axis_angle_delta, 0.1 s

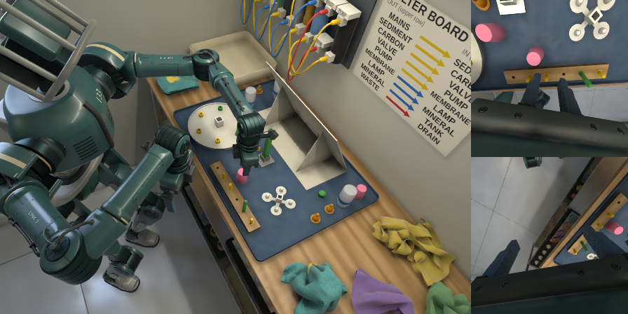R 408 -82 1095, 0 0 -100, 0 100 0, 110. L 547 118 989, -1 0 -100, 45 -89 0, 30. Base. Camera 640 -503 1877, -12 59 -80, 96 27 6

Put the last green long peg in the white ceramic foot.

right position: 0.0 0.0 0.0
left position: 1.7 -4.9 -0.5; rotation: -0.31 -0.20 -0.93 1.6
base: 0.0 0.0 0.0
